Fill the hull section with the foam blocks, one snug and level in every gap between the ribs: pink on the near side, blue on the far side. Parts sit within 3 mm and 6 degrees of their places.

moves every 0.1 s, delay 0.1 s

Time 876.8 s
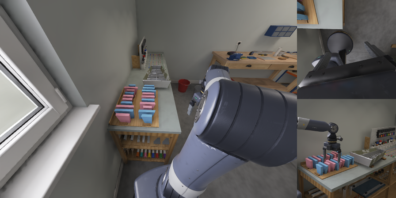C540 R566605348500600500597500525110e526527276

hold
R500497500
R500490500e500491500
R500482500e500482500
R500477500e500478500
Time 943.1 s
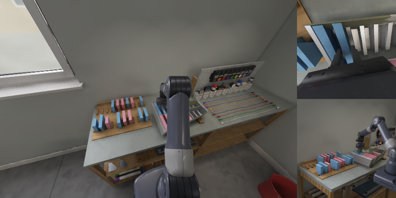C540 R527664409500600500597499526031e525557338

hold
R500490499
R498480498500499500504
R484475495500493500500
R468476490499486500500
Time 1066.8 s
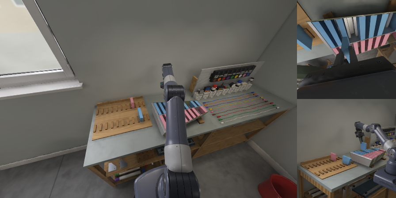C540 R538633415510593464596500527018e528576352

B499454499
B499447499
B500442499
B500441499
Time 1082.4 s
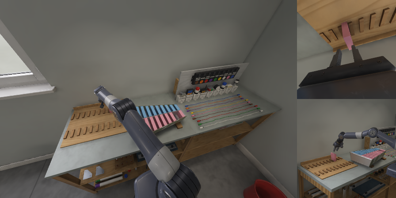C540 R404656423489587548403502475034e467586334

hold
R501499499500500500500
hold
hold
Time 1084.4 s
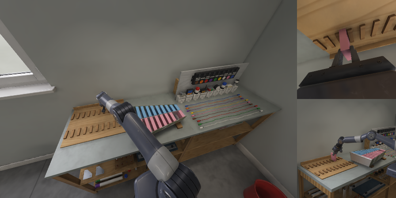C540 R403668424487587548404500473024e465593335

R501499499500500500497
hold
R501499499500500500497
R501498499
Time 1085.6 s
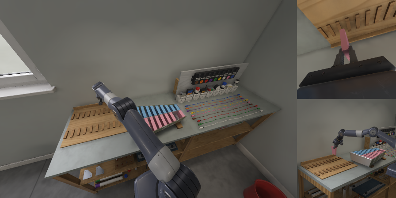C540 R404644424487587548403500474018e467584333

R552473492500518500500
R565486490500530500500
R568496489500538500500
R569500488499541499500
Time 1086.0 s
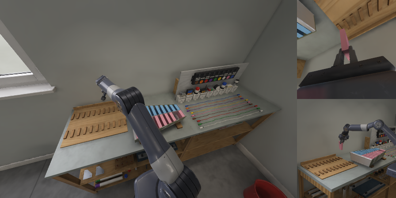C540 R426633420504587550400500508018e476565328

R570500487499542499500
R571500486500543500500
R569500485500543500500
R570499485500544499500
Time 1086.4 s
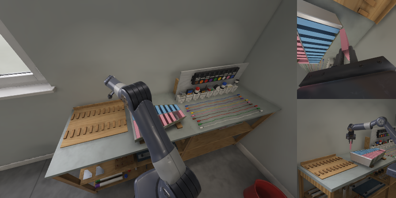C540 R452634416529587540419500558018e484558326

R568500485500542499500
R568500484500543500500
R566500483499543500500
R564500484499542500500
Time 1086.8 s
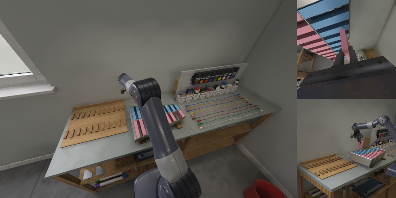C540 R482633409547587515470499595018e493555329

R565500484500543500500
R564500484500543500500
R564499483499543500500
R561499484499541500500
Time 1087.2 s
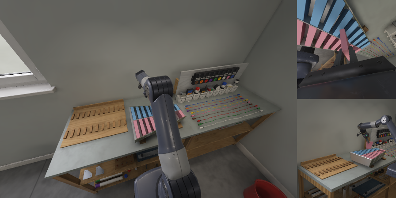C540 R513634401545587480541500591018e505555334

R561499485500542499500
R559500486500540499500
R558500486500538500500
R552503488500529500500
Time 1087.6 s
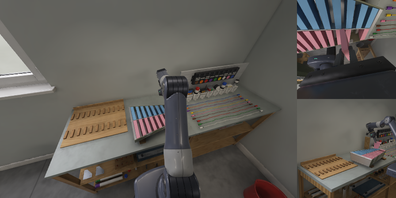C540 R539634394525587457587500549018e522557338

R544507491500518500500
R529510494500509500500
R516511496
R505507498500500499500
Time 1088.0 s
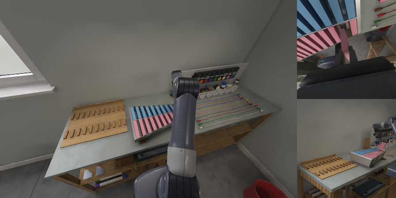C540 R555637391513587452596500526018e534559339

R501502499
hold
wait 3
R499499498
R498499498
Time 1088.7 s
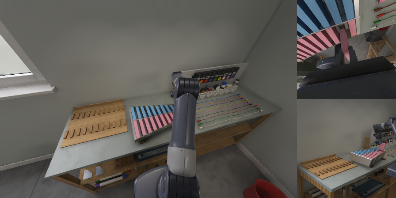C540 R556639391514587452596499527018e535560340

hold
hold
hold
R500507499
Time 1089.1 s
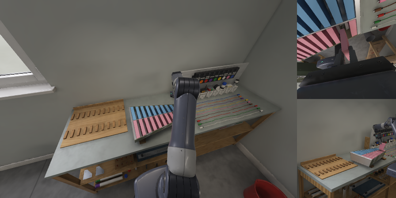C540 R556639391514587452596499527018e535559340

R499516499
R499525500501500501500
R499531501
R499534501
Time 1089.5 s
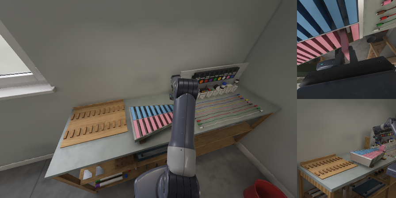C540 R555647391513587453596500527018e535561341

R498532502
R499529502
R499524502
R500516502
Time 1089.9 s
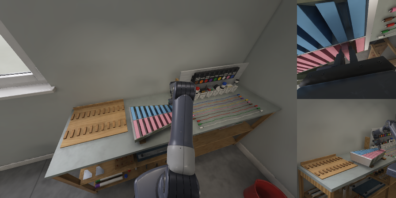C540 R555661392513587453596500527018e535568346

R500508501500500500513
hold
R500500499
hold
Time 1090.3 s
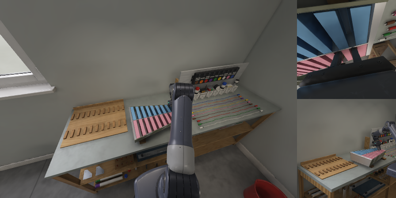C540 R555664393513587453596500527031e536571348

hold
hold
R500492498
R500482498500500500540
R500470498500500500540
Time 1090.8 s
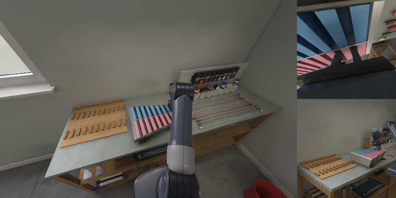C540 R555662393513587453596500527031e535570347

R499462497500500500540
R497456490500500500540
R494456483500500500540
R491459475500500500540
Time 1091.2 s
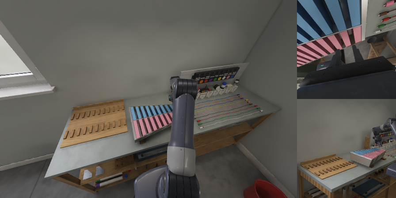C540 R554648391513587453596500527038e534562342

R489464468500500500540
R487469464500500500540
R486472462500500500540
R487476464499500500536
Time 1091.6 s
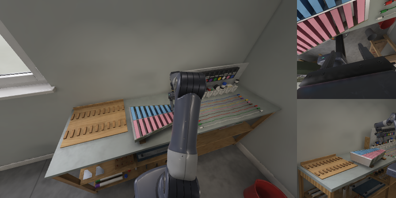C540 R549632379513588453596500527074e531548328

R488478467
R491483475
R495489485
R498495493
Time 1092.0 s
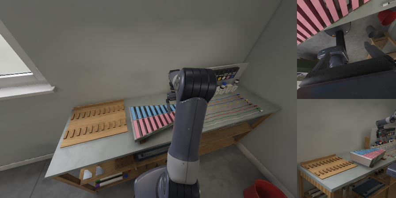C540 R544623365513587453596500527110e528538315

hold
hold
hold
hold
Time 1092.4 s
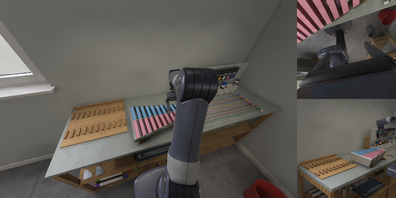C540 R543622364513587453596500527110e528537313

hold
hold
hold
hold
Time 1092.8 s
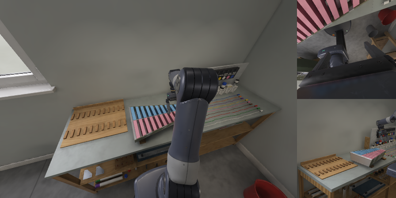C540 R543622364513587453596500527110e528537313

hold
hold
hold
hold
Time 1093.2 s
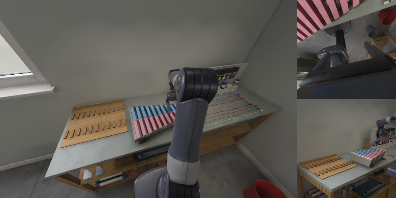C540 R543622364513587453596500527110e528537313

done
